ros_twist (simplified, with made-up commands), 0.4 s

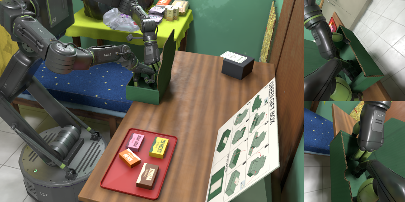R 507 -37 818, 13 -7 -99, 63 78 2, 54, tips 15 12 124, 24 82 126, 7 82 125, -10 40 66, -21 39 59. L 523 76 831, 34 16 -93, -8 99 14, 38, tips 15 -20 125, 24 -74 126, 6 -71 125, -10 -40 66, -21 -39 60. Base. Camera 872 -1246 1615, -22 79 -57, 96 28 2

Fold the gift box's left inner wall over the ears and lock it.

right_twist: {linear: {x: 0.000, y: 0.000, z: 0.000}, angular: {x: 0.00, y: 0.00, z: 0.00}}
right_gripper: {position: 0.062}
right_thumb: {thumb_x: 0.000, thumb_y: 0.000, thumb_z: 0.000}
right_index: {index_x: 0.000, index_y: 0.000, index_z: 0.000}
right_middle: {middle_x: 0.000, middle_y: 0.000, middle_z: 0.000}
right_ring: {ring_x: 0.000, ring_y: 0.000, ring_z: 0.000}
right_little: {little_x: 0.000, little_y: 0.000, little_z: 0.000}
left_twist: {linear: {x: 0.001, y: 0.005, z: -0.010}, angular: {x: 0.23, y: 0.04, z: -0.01}}
left_gripper: {position: 0.014}
left_thumb: {thumb_x: 0.001, thumb_y: -0.011, thumb_z: -0.004}
left_index: {index_x: -0.003, index_y: 0.007, index_z: -0.002}
left_middle: {middle_x: 0.000, middle_y: 0.010, middle_z: -0.002}
left_ring: {ring_x: 0.000, ring_y: 0.000, ring_z: -0.009}
left_little: {little_x: -0.002, little_y: 0.000, little_z: -0.003}
cmd_vel: {linear: {x: 0.000, y: 0.000}, angular: {z: 0.000}}
